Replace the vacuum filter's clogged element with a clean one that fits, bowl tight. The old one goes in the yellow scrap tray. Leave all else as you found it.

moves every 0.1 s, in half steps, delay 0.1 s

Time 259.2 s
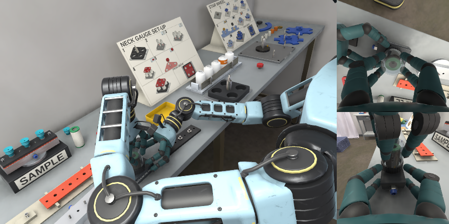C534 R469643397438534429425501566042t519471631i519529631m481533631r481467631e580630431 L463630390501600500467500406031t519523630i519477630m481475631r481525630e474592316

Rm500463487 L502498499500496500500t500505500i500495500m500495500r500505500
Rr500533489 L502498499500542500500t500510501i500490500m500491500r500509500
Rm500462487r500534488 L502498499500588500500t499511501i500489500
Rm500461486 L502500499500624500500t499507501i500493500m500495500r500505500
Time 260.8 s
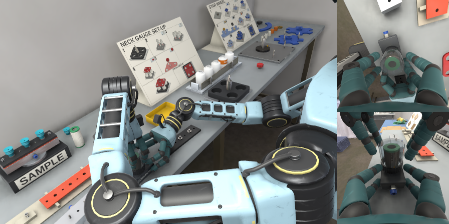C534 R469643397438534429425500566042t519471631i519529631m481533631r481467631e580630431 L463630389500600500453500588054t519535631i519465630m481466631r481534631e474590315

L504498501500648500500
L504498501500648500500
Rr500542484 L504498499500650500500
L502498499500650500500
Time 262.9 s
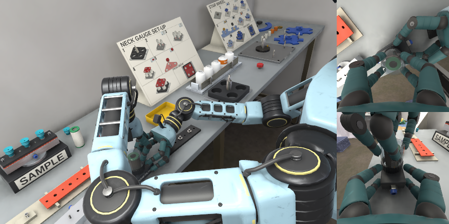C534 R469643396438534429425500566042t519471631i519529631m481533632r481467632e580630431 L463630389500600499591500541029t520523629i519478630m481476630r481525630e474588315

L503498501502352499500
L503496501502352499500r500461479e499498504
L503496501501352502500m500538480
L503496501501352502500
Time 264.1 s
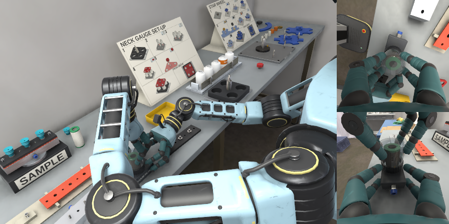C534 R469643397438534429425500566042t519471631i519529631m481533632r481468632e580630431 L463630389500600500403500525029t520523629i519478630m481476630r481525630e474590315

L501498502501352502500
L500498500501352502500
L502498499500352500500
L502498499500350500500
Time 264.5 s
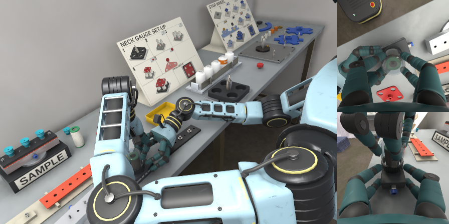C534 R469643397438534429425500566042t519471631i519529631m481533632r481468632e580630431 L463630389500600500416500446029t520523629i519478630m481476630r481525630e474592316

L502498499498358501500t499483494i501528488m501530487r501469486
L502498499498394501500t500494498i500510497m500511497r500489497
L502498499499436503500t500501500i500499500m500499500r500501500
L502498499501470502500t500503500i500497500m500497500r500503500
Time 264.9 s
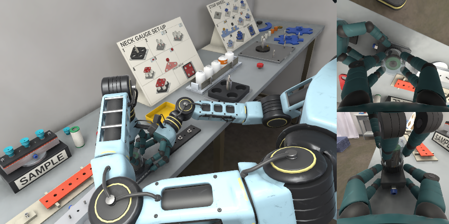C534 R469643397438534429425500566042t519471631i519529631m481533632r481468632e580630431 L463630389501600500475500403032t520524629i519476630m481475631r481526631e474593316

L502498499501496502500t500505500i500496500m500496500r500505500
L502498499500542500500t499509501i500490500m500491500r500508500
L502498499500588500500t499511501i500488500m500491500r500509500
L502498499500624500500t499507501i500490500m500494500r500505500
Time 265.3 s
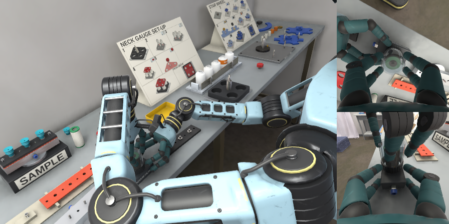C534 R469643396438534429425500566042t519471631i519529631m481533632r481468632e580630431 L463630389500600500468500405044t520531630i519470630m481469631r481532631e474593316

L503498501500640500500t499502501i500496501
L504498501500646500500i500500501
L504500501500648500500
L504498499500648500500
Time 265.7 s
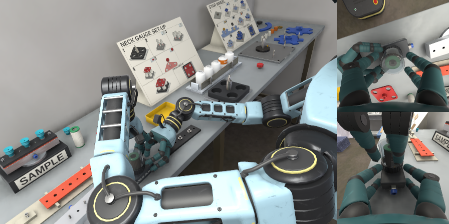C534 R469643396438534429425500566042t519471631i519529631m481533632r481468632e580630431 L463630389500600500411500454055t519535631i519464631m481465631r481535631e474592316

L502498499501648502500i500501500
L502498499501648502500
L504498499501650502500
L504498499500650500500
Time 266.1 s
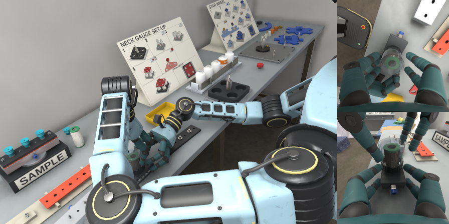C534 R469643396438534429425500566042t519471631i519529631m481533632r481468632e580630431 L463630389500600500406500534054t518535631i519465631m481465631r481535631e474591315

L504498501500650500500
L503498501500648500500
L503498501500648500500
L502498499501648502500
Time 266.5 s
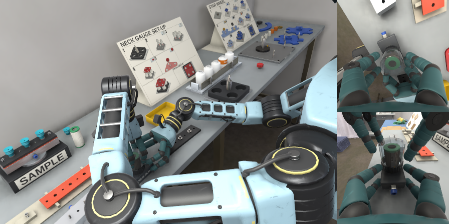C534 R469643396438534429425500566042t519471631i519529631m481533632r481468632e580630431 L463630389500600500462500592054t518535631i519465631m481465631r481535631e474590315

L504498499501650502500
L504498499500650500500
L504498501500650500500
L503498501500648500500
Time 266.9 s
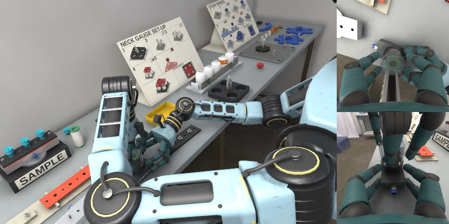C534 R469643396438534429425500566042t519471631i519529631m481533632r481468632e580630431 L463630389500600500543500590054t518535631i519465631m481465631r481535631e474589315

L503498501500648500500
L502498499500648500500
L504498499500642500500t500494500i500506500m500506501r500494501
L504498499500604500500t500488500i500512500m500512501r500488501
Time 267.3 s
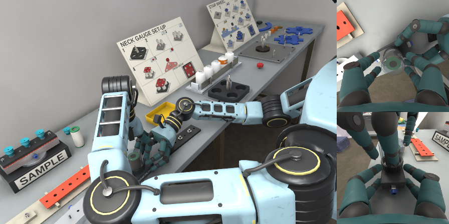C534 R469643396438534429425500566042t519471631i519529631m481533632r481468632e580630431 L463630389500600500595500530054t518535631i519465631m481465631r481535631e474588315

L504498499500562500500t500488500i500512500m500512500r500488500
Lt500496499i500506499m500505499r500495499
L502500499t500488496i500519494m500519494r500480494
Lt500477490i500534484m500535484r500465484
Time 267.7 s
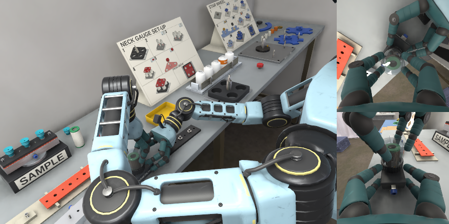C534 R469643396438534429425500566042t519471631i519529631m481533632r481468632e580630431 L463630389500600500600500494035t519526631i519474631m481474631r481527631e474588315

Lt500472487i500539479m500540478r500459478
Lt500474488m500538479r500461479
Lt499475490i500537481m500537480r500462480
L503496501500492500500t499476490
L503496501500454500500e499494504
L502496499502410499500
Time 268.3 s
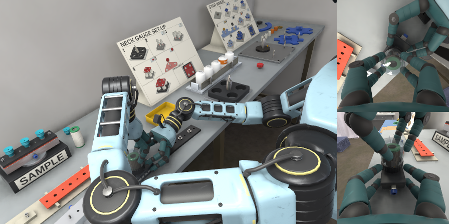C534 R469643396438534429425500566042t519471631i519529631m481533632r481468632e580630431 L463630389500600500600500494030t519523630i519477630m481477630r481524630e474588315

L502496499502376499500
L502496499500360500500
L503496501500354500500
L504498501500352500500
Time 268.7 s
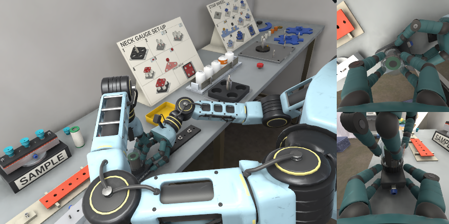C534 R469642396438534429425500566042t519471631i519529631m481533632r481468632e580630431 L463630389500600500587500549030t519523630i519477630m481477630r481524630e474588315

L504498501501352502500
L504496501501352502500
L503496501501352502500
L503496501500352500500
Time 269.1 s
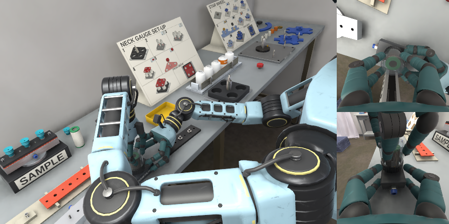C534 R469643397438534429425500566042t519471631i519529631m481533632r481468632e580630431 L463630389500600500523500597030t519523630i519477630m481477630r481524630e474589315

L503496501500352500500
L503496501501350502500
L503496501501350502500
L503496501501352502500
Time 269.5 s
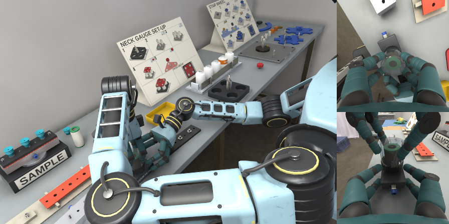C534 R469643397438534429425500566042t519471631i519529631m481533632r481468632e580630431 L463630389501600499444501583030t519523630i519477630m481476630r481524630e474590315

L503496501501352502500
L503496501501352502500
L502498499501350502500
L502498499501350502500e500500500
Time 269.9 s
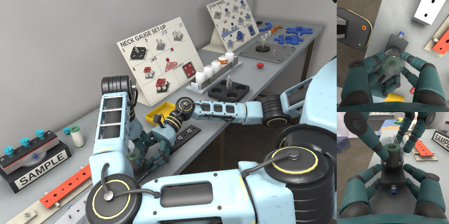C534 R469643397438534429425500566042t519471631i519529631m481533632r481468632e580630431 L463630389501600500401501515030t519523630i519477630m481476630r481524630e474591316

L502498499501352502500
L502496499501352502500
L502496499500352500500
L502498499498358501500t499482494i501529487m501529487r501470487
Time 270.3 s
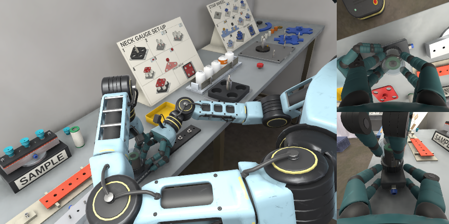C534 R469643397438534429425500566042t519471631i519529631m481533632r481468632e580630431 L463630389500600500429500430030t519523630i519477630m481477630r481524630e474592315

L502498499498394501500t500494498i500510497m500511497r500489497
L502498499498436501500t500501500i500499500m500499500r500501500
Lt500503500i500497500m500497500r500503500
L502498499501496502500t500504500i500495500m500495500r500505500
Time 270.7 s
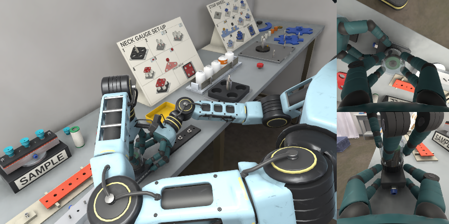C534 R469643397438534429425500566042t519471631i519529631m481533632r481468632e580630431 L463630389501600500475500403033t520524630i519475630m481475631r481525631e474592316

L503498501501542502500t499509500i500491500m500491500r500509500
L503498501500588500500t499511501i500490500m500491500
L503498501500624500500t499507501i500493500m500494500r500505500
L504498499500640500500t500502501i500497501
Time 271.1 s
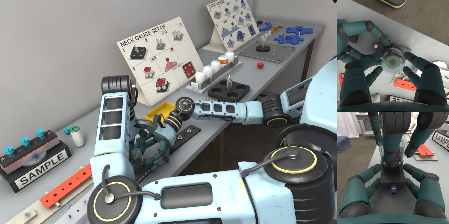C534 R469643396438534429425500566042t519471631i519529631m481533632r481468632e580630431 L463630389500600500460500408049t519533630i519468630m481468631r481533631e474592316

L504498499500646500500
L504498499500648500500
L502498499500648500500i500501500
L503498501500648500500
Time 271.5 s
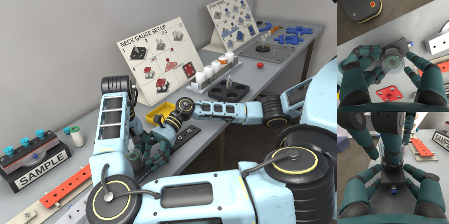C534 R469643396438534429425500566042t519471631i519529631m481533632r481468632e580630431 L463630389500600500407500464054t519535631i519465631m481465631r481534631e474591315

L503498501500648500500
L504498501501650502500
L504498499501650502500
L504498499501650502500
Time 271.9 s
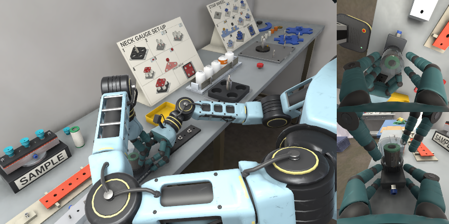C534 R469643396438534429425500566042t519471631i519529631m481533632r481468632e580630431 L463630389500600500410500544053t519535631i519465631m481465631r481534631e474590315

L504498499500648500500
L503498501500648500500
L503498501500648500500
L503498501500648500500
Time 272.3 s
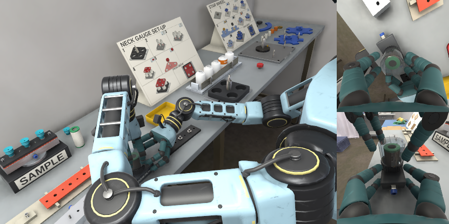C534 R469643396438534429425500566042t519471631i519529631m481533632r481468632e580630431 L463630389500600500472500596053t519535631i519465631m481465631r481534631e474589315

L504498499500650500500
L504498499500650500500
L504498499500650500500
L503498501500648500500
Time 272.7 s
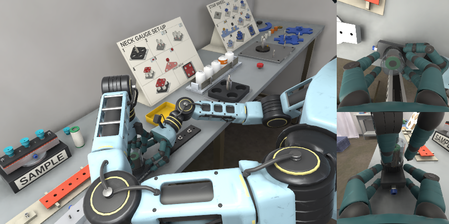C534 R469643396438534429425500566042t519471631i519529631m481533632r481468632e580630431 L463630389500600500552500586053t519535631i519465631m481465631r481534631e474588315

L503498501502648499500
L503500501502642499500t500494500i500506500m500506500r500494500
L502500499500604500500t500488500i500512500m500512500r500488500
L504498499500562500500t500488500i500512500
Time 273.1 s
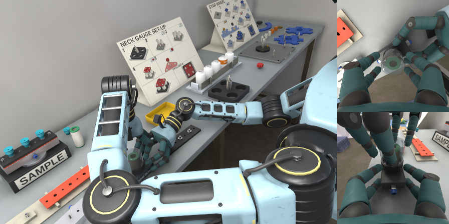C534 R469643396438534429425500566042t519471631i519529631m481533632r481468632e580630431 L463630390500600500598500520052t519534631i519466631m481466631r481534631e474588315

Lt500497499i500505499m500505499r500495499
L502498499t500489496i500518494m500519494r500480494
Lt500478490i500534484m500535484r500464483
Lt500471486i500542476m500543476r500456475
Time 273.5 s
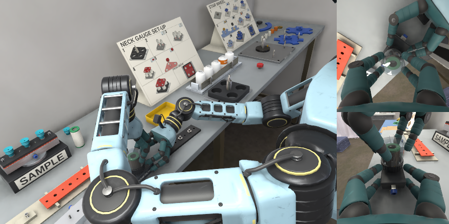C534 R469643396438534429425500566042t519471631i519529631m481533632r481468632e580630431 L463630389500600500600500494032t519524630i519476630m481475630r481526630e474588315

Lm500542476r500456475
Lt499474489r500457476
Lt498475489i500539478m500541477r500458476
Li500538478
Lt498476490m500540478r500459477
L504494501
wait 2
L502494499500454500500
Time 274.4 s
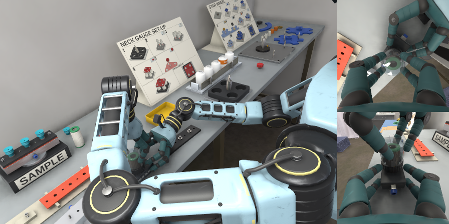C534 R469642396438534429425500566042t519471631i519529631m481533632r481468632e580630431 L463630389500600500600500494028t519522629i519478630m481476630r481525630e474588315

L502494499500408500500
L502494499500372500500t499476490i500537479
L504494501501358502500
L504494501501352502500
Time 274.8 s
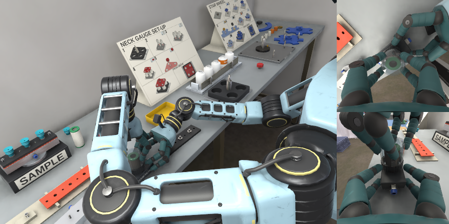C534 R469642396438534429425500566042t519471631i519529631m481533632r481468632e580630431 L463630389501600500595500531029t519522629i519478630m481476630r481525630e474588315

L504494501501352502500e500498500
L504494501500350500500
L503494501500350500500
L503494501500350500500
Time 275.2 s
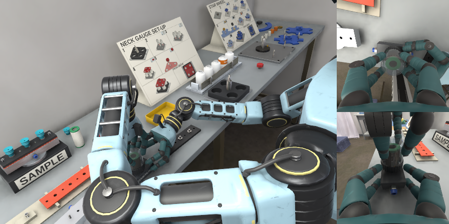C534 R469643397438534429425500566042t519471631i519529631m481533632r481468632e580630431 L463630389500600500542500591028t520522629i519478630m481476630r481525630e474588315

L503494501501350502500
L504494501501350502500
L504496501501350502500
L502496499501352502500
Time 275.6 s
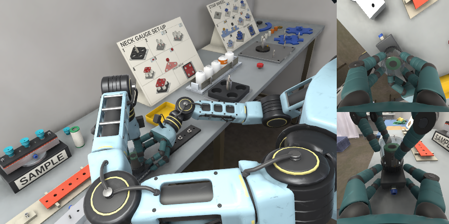C534 R469643397438534429425500566042t519471631i519529631m481533632r481468632e580630431 L463630389500600499461501592028t520522629i519478630m481476630r481525630e474589315

L502496499501352502500
L502496499501350502500
L503496501501350502500
L503494501501350502500
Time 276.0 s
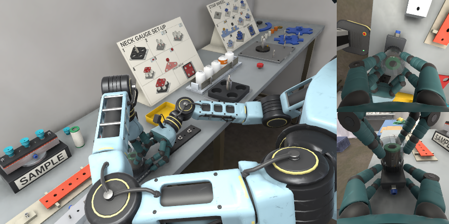C534 R469643397438534429425500566042t519471631i519529631m481533632r481468632e580630431 L463630389500600499406501533028t520522629i519478630m481476630r481525630e474590315

L503496501501350502500
L502496499501350502500
L502496499500350500500
L500496500500350500500
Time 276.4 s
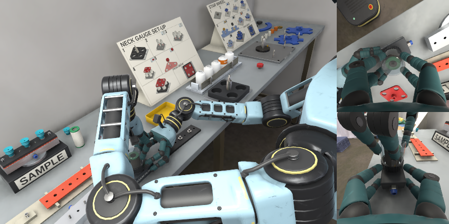C534 R469643397438534429425500566042t519471631i519529631m481533632r481468632e580630431 L463629389500600500412500453028t520522629i519478630m481476630r481525630e474591316

L500494500500358500500
L502490499501396502500
L502484499
L504486499
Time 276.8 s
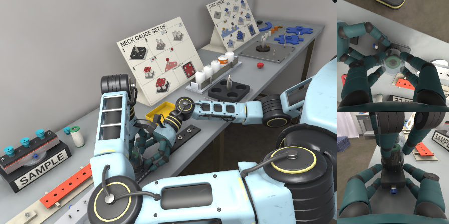C534 R469643396438534429425500566042t519471631i519529631m481533632r481468632e580630431 L463629390501600500470500405028t520522629i519478630m481476630r481525630e474593316

L504488499
hold
hold
L503496501t499477491i501537479m501540477r501459476
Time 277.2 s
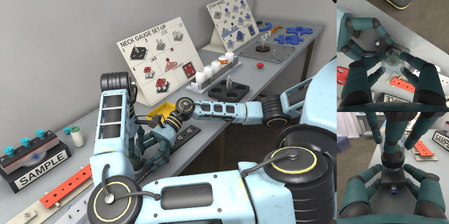C534 R469643396438534429425500566042t519471631i519529631m481533632r481468632e580630431 L463627389500600500480500402028t520522629i519478630m481476630r481525630e474592316

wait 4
Li501537479m501540477r501459476
L504500499i501537479m501540477r501459476
Li501537479m501540477r501459476
Li501537479m501540477r501458476
Li501537479m501540477r501458476
Lt498477491i501537479m501540477r501458476
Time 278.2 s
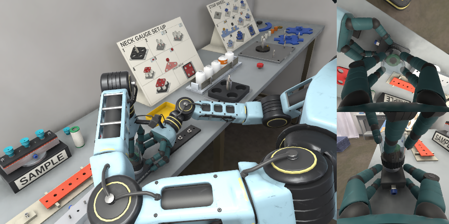C534 R469643396438534429425500566042t519471631i519529631m481533632r481468632e580630431 L463627389500600500479500402028t519522629i519478630m481476630r481525630e474592316

Li501537479m501540477r501459476
Li501537479m501540477r501459476
Li502537479m501540477r501459477
Rt500487500i500513500m500468490r500530490 L504486501i502537479m501540477r501459477e498484505
Rt500476500i500524500m500480497r500519497 L504462501i502537479m501541476r501459476e496466506
R502498499500498500500m500483498r500515498 L499434498i502537479m501541476r501459476e494444506
Rm500487499r500511499 L496408495t499478492i502536480m502540477r502459477e492424503
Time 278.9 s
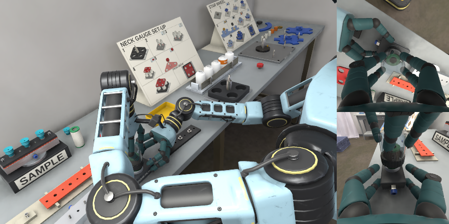C534 R469643396438534429425500566062t519460632i519538632m481534632r481467632e580630431 L463625390500600500479500402027t519522629i519479630m481476630r481525630e474590316

Rm500491500r500508500e494496500 L475410481500502500500t499479492i502535481m502539478r502460478e497416491
Rm500495500r500505500 L441434457500506500500i502535481m502539478r502460478e500428475
R504498499m500498501r500501501 L410462436500510500500t498480493i502534482m502538479r502461479
Rm500502500r500498500 L393482423500514500500t498481493i502534482m502537480r502461479
